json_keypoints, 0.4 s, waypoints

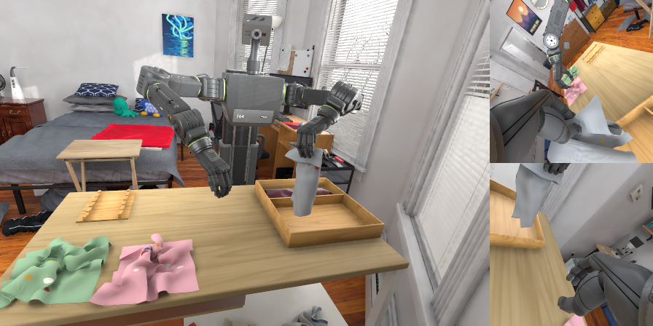R 630 -238 172, 5 4 -100, 77 64 7, 28, tips 13 19 104, 18 60 105, 3 60 105, -11 60 102, -23 62 92. L 606 22 269, 13 -2 -99, -9 99 -3, 0, tips 14 -32 104, 17 -46 106, 5 -44 105, -11 -39 102, -23 -40 92. Base. Camera 1227 -345 499, -89 26 -37, 25 96 8
{"right": {"points": [623.7, -243.0, 292.0, 611.2, -253.0, 170.7, 647.9, -222.3, 173.9], "thumb": [12.8, 19.0, 104.3], "index": [17.6, 59.6, 105.0], "middle": [3.5, 59.5, 105.0], "ring": [-10.7, 60.3, 102.1], "little": [-23.3, 61.6, 92.0]}, "left": {"points": [590.5, 24.1, 388.1, 605.1, 31.5, 268.8, 607.0, 11.6, 269.5], "thumb": [14.4, -32.4, 104.1], "index": [17.5, -45.5, 106.4], "middle": [4.6, -43.5, 105.1], "ring": [-11.0, -38.8, 102.4], "little": [-23.1, -39.6, 92.1]}, "base": [0.0, 0.0, 0.000]}

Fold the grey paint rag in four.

{"right": {"points": [623.5, -243.2, 292.0, 610.9, -253.1, 170.7, 647.7, -222.3, 173.9], "thumb": [12.3, 18.8, 104.0], "index": [17.6, 59.4, 105.0], "middle": [3.4, 58.9, 104.5], "little": [-23.2, 61.5, 92.0]}, "left": {"points": [591.1, 28.5, 363.2, 608.4, 33.5, 244.1, 604.5, 13.9, 244.4], "thumb": [19.3, -70.9, 78.9], "index": [15.5, -18.5, 92.1], "middle": [4.1, -31.9, 98.6], "ring": [-10.8, -38.8, 102.1], "little": [-23.1, -40.1, 92.1]}, "base": [0.2, 0.1, 0.000]}
